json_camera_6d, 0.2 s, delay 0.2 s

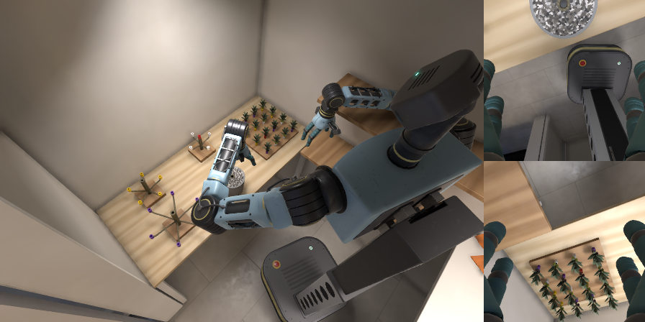R 317 -104 1104, -1 56 83, -91 33 -23, 98, tips 19 -57 132, 19 58 132, -19 58 132, -19 -58 132. L -17 18 1084, -1 56 83, 91 -33 23, 112, tips 19 66 131, 19 -66 131, -19 -66 131, -19 66 131. Base. Camera 1201, 1 -56 -83
{"right": {"position": [0.317, -0.104, 1.104], "rotation": [0.406, 0.760, -0.507, -0.914, 0.334, -0.231], "gripper": 0.098, "thumb": [0.019, -0.057, 0.132], "index": [0.019, 0.058, 0.132], "middle": [-0.019, 0.058, 0.132], "ring": [-0.019, -0.058, 0.132]}, "left": {"position": [-0.017, 0.018, 1.084], "rotation": [-0.406, -0.760, 0.507, 0.914, -0.334, 0.232], "gripper": 0.112, "thumb": [0.019, 0.066, 0.131], "index": [0.019, -0.066, 0.131], "middle": [-0.019, -0.066, 0.131], "ring": [-0.019, 0.066, 0.131]}, "base": [0.000, 0.000, 0.000]}

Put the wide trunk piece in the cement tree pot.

{"right": {"position": [0.253, -0.139, 1.075], "rotation": [0.340, 0.870, -0.358, -0.938, 0.284, -0.200], "gripper": 0.069, "thumb": [0.019, -0.041, 0.131], "index": [0.019, 0.042, 0.132], "middle": [-0.019, 0.042, 0.132], "ring": [-0.019, -0.042, 0.132]}, "left": {"position": [-0.018, 0.018, 1.085], "rotation": [-0.406, -0.761, 0.506, 0.914, -0.333, 0.232], "gripper": 0.112, "thumb": [0.019, 0.066, 0.131], "index": [0.019, -0.066, 0.131], "middle": [-0.019, -0.066, 0.131], "ring": [-0.019, 0.066, 0.131]}, "base": [0.000, 0.000, 0.000]}
